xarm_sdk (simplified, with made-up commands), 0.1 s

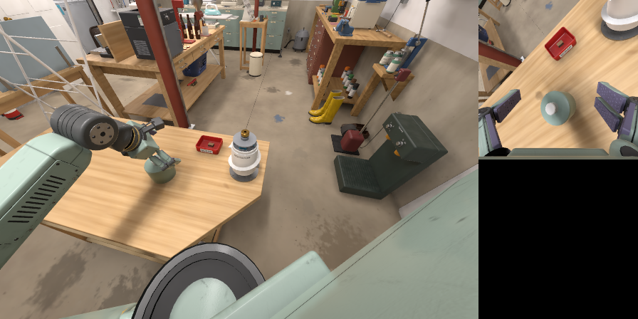R 678 13 171, 48 -37 -80, -88 -22 -42, 120. Base. Camera 226 -35 547, 59 -30 -75, -45 -89 0
arm.set_servo_cartesian([678.3, 13.2, 171.3, -152.1, -25.5, -88.8])
arm.set_gripper_position(850)
base.move(0.0, 0.0, 0.0)

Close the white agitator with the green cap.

arm.set_servo_cartesian([689.1, 43.6, 158.0, -159.5, -36.8, -69.6])
base.move(0.0, -0.2, 0.0)
